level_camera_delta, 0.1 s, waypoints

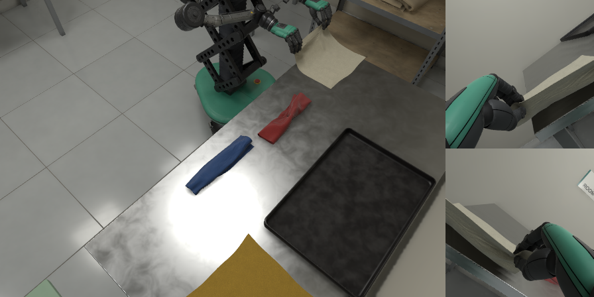R 320 973 1208, 47 81 -35, 65 -58 -49, 0, tips 15 48 121, 20 58 126, 4 55 125, -13 51 122, -28 52 109. L 457 970 1359, 37 82 -44, -56 57 60, 0, tips 16 -48 121, 21 -57 126, 4 -54 124, -13 -50 121, -28 -52 109. Base. Camera 1042, 0 82 57, 100 0 0

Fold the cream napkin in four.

R501477503505500507501t504515492i500484494m500496497r500500500l500501500 L500475503502500502500t503483491i499517493m501504498r500500500l500499500 B500501500
